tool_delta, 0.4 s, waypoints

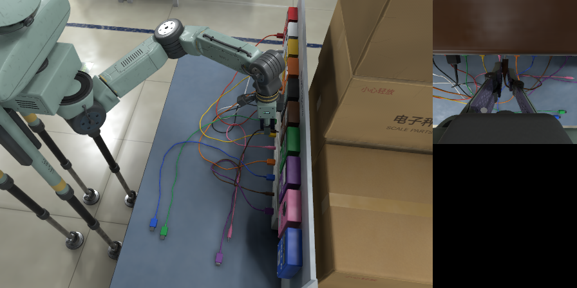R 162 790 605, 13 99 -2, -13 0 -99, 11. Base. Camera 975, 0 82 57, 100 0 0

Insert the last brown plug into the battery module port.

R509502501500501498490 B500500500
